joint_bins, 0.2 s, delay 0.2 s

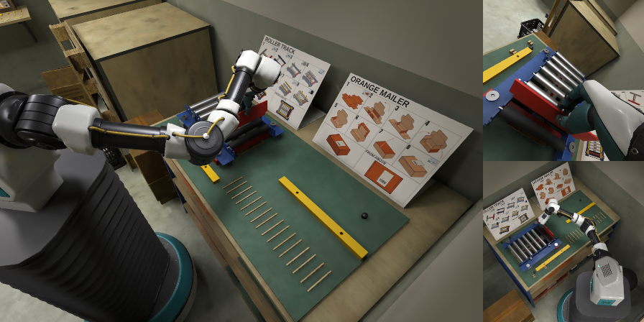R joints 26 66 78 93 -87 -55, 445 -538 182, 1 0 -100, 67 74 1, 0, tips 15 38 124, 24 52 126, 5 52 125, -11 43 56, -22 42 51. Torso joints 332. Base. Camera -341 -690 757, 67 16 -73, 16 -98 -6

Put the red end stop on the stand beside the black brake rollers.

127 129 129 129 129 128 0 128 128 128 128 128 128 128 128 128 128 128 128 128 128 128 128 127 127 126
